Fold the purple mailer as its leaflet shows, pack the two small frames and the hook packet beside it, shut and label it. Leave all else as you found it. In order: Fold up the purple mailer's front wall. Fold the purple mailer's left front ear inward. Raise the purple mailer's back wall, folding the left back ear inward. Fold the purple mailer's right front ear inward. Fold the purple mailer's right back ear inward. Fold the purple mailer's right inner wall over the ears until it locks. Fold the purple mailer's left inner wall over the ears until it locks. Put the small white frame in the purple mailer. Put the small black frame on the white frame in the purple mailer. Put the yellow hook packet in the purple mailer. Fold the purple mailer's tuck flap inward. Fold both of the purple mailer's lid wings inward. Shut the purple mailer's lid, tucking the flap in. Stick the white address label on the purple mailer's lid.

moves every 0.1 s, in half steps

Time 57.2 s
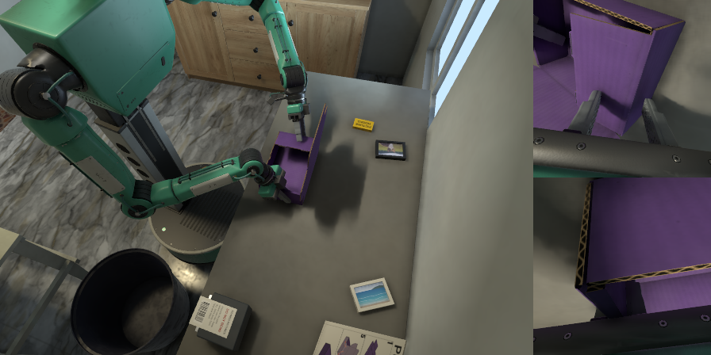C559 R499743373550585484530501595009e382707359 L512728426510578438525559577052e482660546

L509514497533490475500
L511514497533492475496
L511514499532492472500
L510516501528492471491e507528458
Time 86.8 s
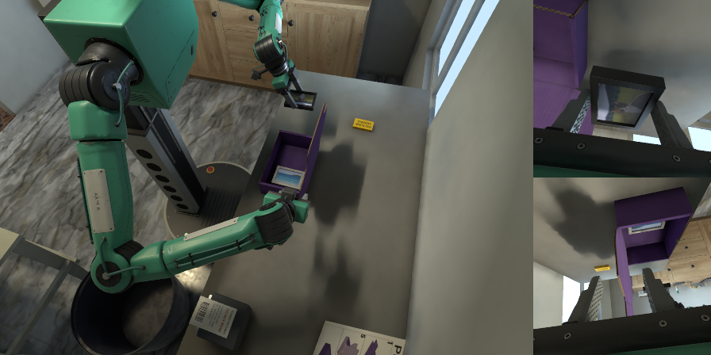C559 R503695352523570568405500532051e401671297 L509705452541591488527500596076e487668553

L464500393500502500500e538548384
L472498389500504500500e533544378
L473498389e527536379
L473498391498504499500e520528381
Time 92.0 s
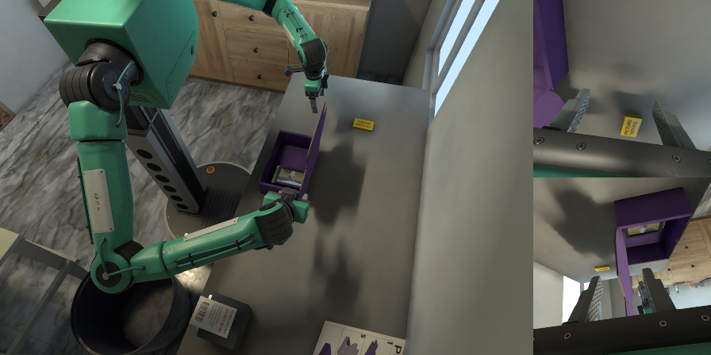C559 R503695352523570568405500532051e401671297 L530714456514599494536500593080e493665548

L602506515505502512496
L605508493505502512500
L605508480505502510500
L602510475506502508500
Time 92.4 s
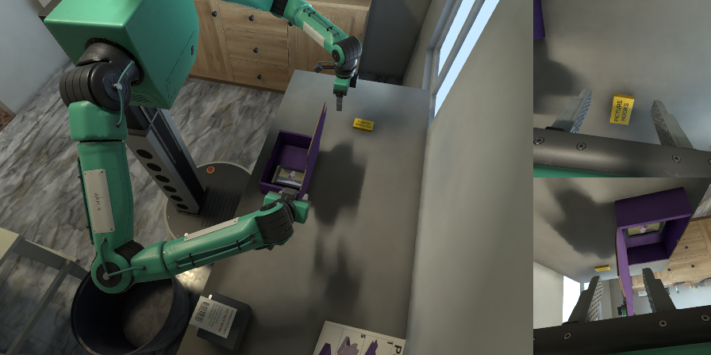C559 R503695352523570568405500532051e401671297 L552716458504600497537501593076e502662537

L598514474505500506500
L580522477501500503500
L560526481500500500497
L535522490
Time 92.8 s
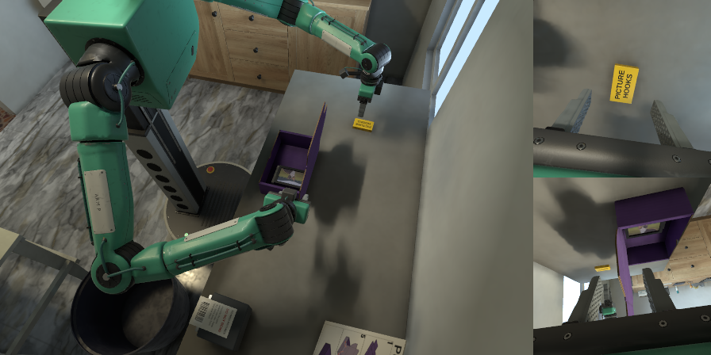C559 R503696352523570568405500532051e400671297 L571720452499600499537501593075e508660521

L514512496
L502504501
hold
hold
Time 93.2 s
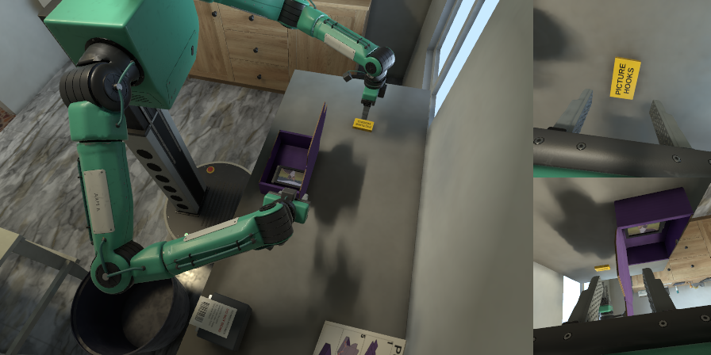C559 R503695352523570568405500532051e400671297 L574723451500600500537500593073e509660519

hold
hold
hold
L497500501
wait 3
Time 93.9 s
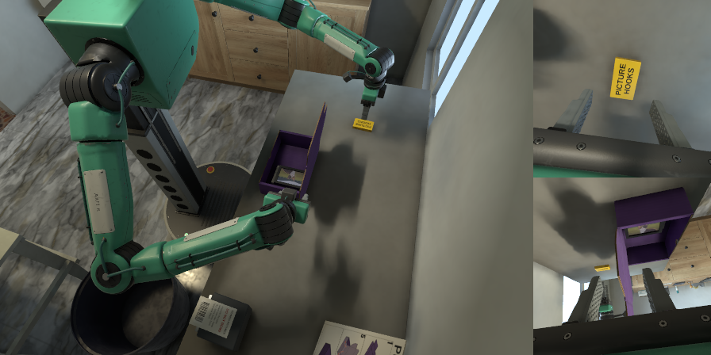C559 R503695352523570568405500532051e400671297 L574723451500600500537500593073e509660519

L499510504
L501528504500500500497
L500554506500498500500
L500570508e494518477
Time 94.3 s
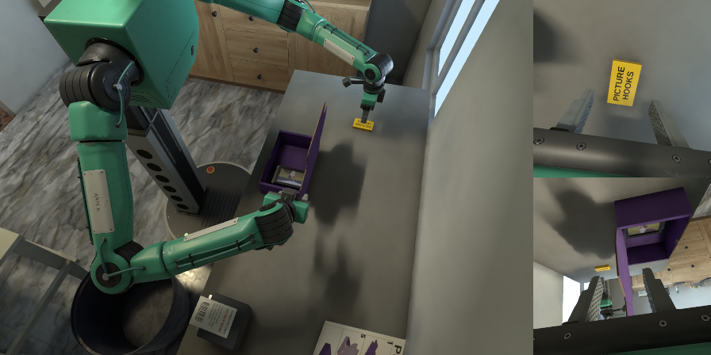C559 R503695352523570568405500532051e400671297 L574732452500600500537500593070e508662517

L500576506500498500496e493518475
L503566505
L499550502
L497530501
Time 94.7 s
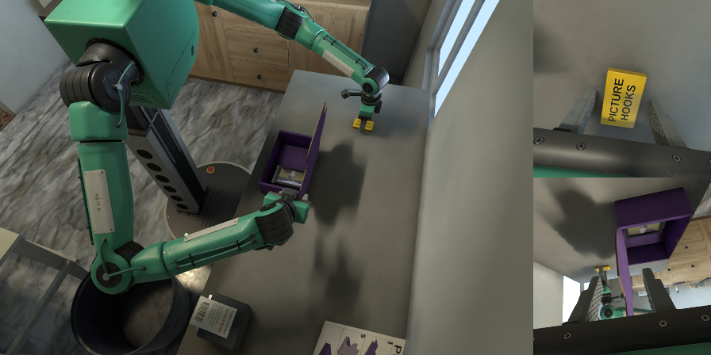C559 R503695352523570568405500532051e400671297 L575744452499600500536500593066e506666513

L497514503
hold
hold
L499498502500500500496
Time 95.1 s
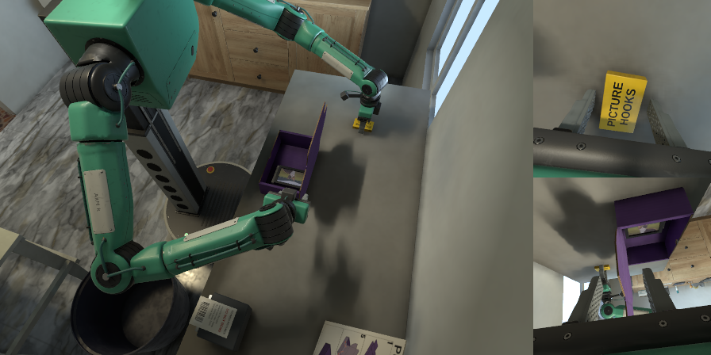C559 R503695352523570568405500532051e400671297 L575746452500600500536500593066e506667512

hold
L497498501500500500496
L497496501
L497498501500500500496
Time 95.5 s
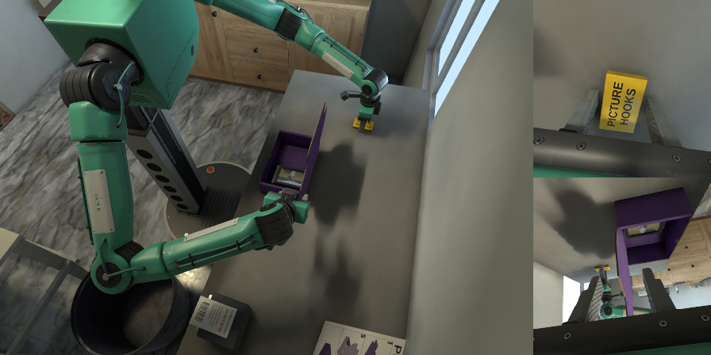C559 R503695352523570568405500532051e400671297 L575746452500600500536500593054e506667512

L499498502
L499498502501500498496
hold
L497498501500500500496
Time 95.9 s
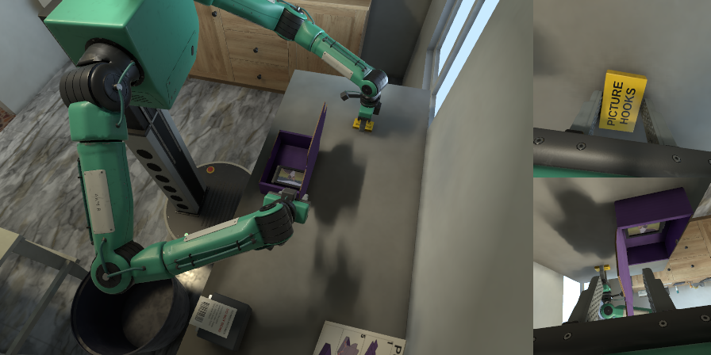C559 R503695352523570568405500532051e400671297 L575746452500600500536499593046e506667512

hold
L497498501498500499496
hold
L497496501500500500496
